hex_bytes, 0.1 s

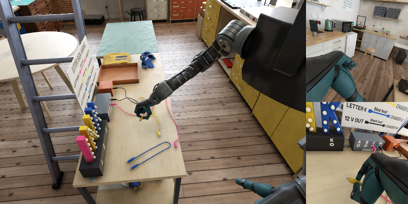R -88 753 707, -12 96 -27, -87 3 50, 1, tips 18 34 106, 19 56 108, 6 44 64, -10 42 56. L 159 448 162, -53 73 43, 67 6 74, 96, tips 15 12 123, 21 -106 124, 4 -106 125, -13 -107 122. Base. Camera 812, -2 66 75, 100 3 0

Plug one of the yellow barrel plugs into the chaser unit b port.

7D491F80677980A92DFFF800800800800800800800800800800800800800800800800800800000800800800800800800800800800800800800800800800
